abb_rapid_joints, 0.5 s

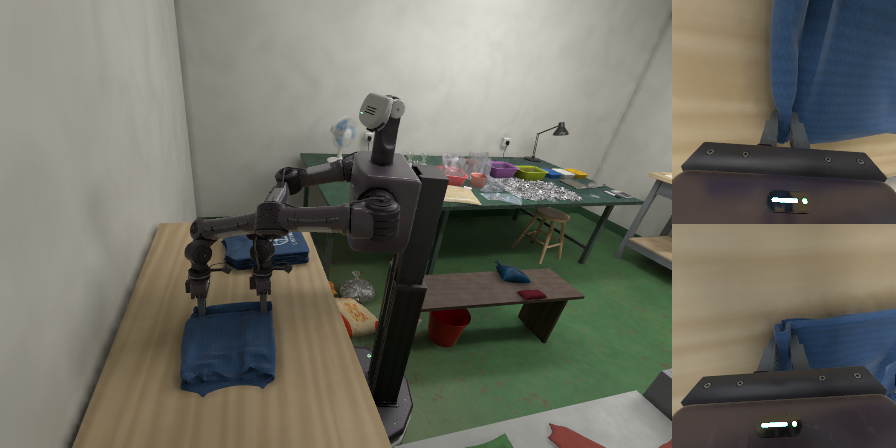R joints 76 2 -102 79 -64 -6 153, 410 117 19, -5 22 -97, -21 95 22, 16. L joints 84 -4 -133 33 -71 23 -35, 608 154 18, -5 22 -97, -21 95 23, 15. Torso joints 749. Base. Camera 251 1043 852, -6 -88 -46, -100 2 9
T_ROB_R: MoveAbsJ [75.6,1.7,-101.8,78.8,-63.5,-6.3,152.9], vmax, fine, tool0;
T_ROB_R: g_MoveTo 16.4;
T_ROB_L: MoveAbsJ [84.0,-4.2,-132.7,32.6,-71.0,23.2,-35.5], vmax, fine, tool0;
T_ROB_L: g_MoveTo 14.6;
Set_torso [749.2];
Set_base [0.0,0.0,0.0];

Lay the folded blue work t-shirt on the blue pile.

T_ROB_R: MoveAbsJ [74.4,3.4,-100.9,79.7,-61.2,-5.9,151.5], vmax, fine, tool0;
T_ROB_R: g_MoveTo 6.1;
T_ROB_L: MoveAbsJ [82.4,-7.7,-136.8,27.4,-72.9,26.0,-36.8], vmax, fine, tool0;
T_ROB_L: g_MoveTo 4.2;
